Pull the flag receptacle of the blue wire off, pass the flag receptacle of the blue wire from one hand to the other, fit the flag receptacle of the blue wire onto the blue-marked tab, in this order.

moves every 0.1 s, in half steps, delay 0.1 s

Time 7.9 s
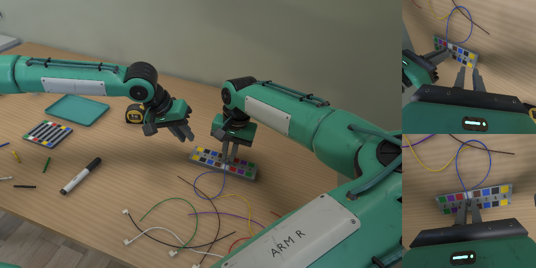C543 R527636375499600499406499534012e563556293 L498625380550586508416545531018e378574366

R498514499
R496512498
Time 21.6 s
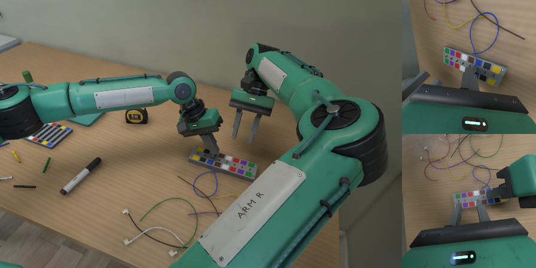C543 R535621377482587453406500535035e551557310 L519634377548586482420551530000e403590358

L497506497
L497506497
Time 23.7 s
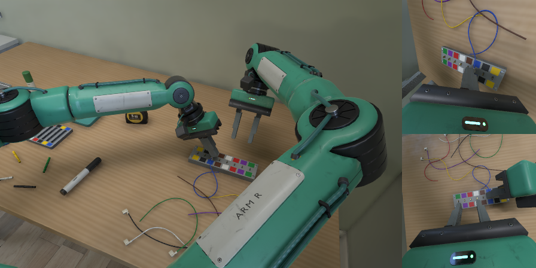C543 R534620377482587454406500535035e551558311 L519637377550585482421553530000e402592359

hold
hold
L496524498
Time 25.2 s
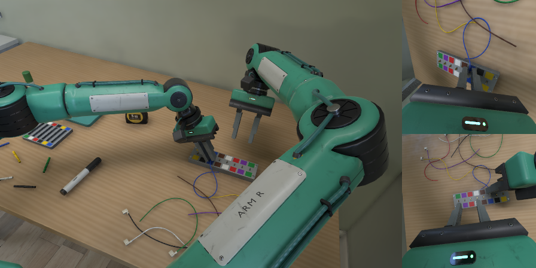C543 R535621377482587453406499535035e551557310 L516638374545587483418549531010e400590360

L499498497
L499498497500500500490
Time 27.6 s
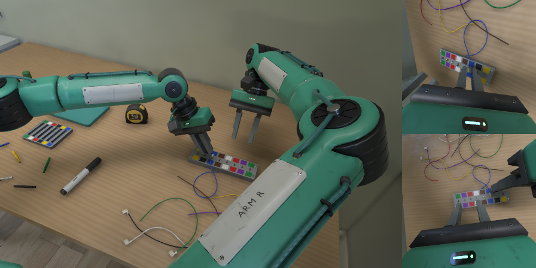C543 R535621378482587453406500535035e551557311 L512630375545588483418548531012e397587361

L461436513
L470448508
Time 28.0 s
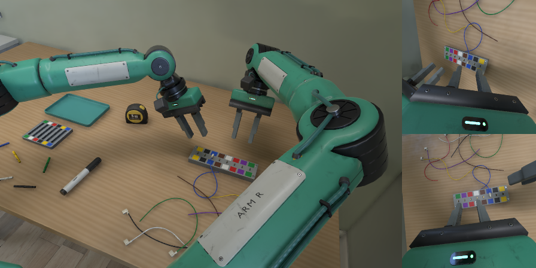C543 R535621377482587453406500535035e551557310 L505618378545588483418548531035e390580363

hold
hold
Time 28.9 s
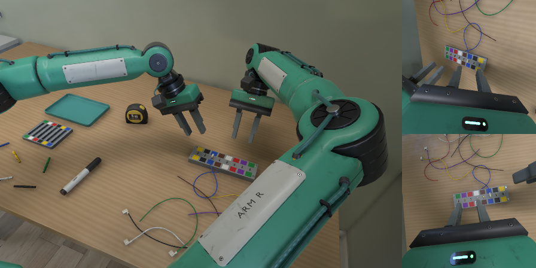C543 R535621377482587453406500535035e551557310 L504617378545588483418548531035e389579364

done
